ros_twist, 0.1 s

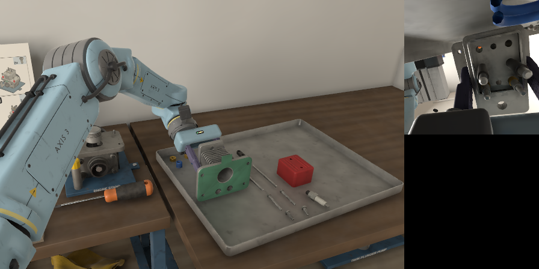R 433 -399 57, -89 -8 -45, 9 -100 0, 58. Base. Camera -201 -146 507, 81 -33 -48, -36 -93 3

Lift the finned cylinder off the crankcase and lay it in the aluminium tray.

twist: {linear: {x: 0.001, y: -0.001, z: -0.012}, angular: {x: 0.00, y: 0.00, z: 0.00}}
gripper: {position: 0.048}
cmd_vel: {linear: {x: 0.000, y: 0.000}, angular: {z: 0.00}}
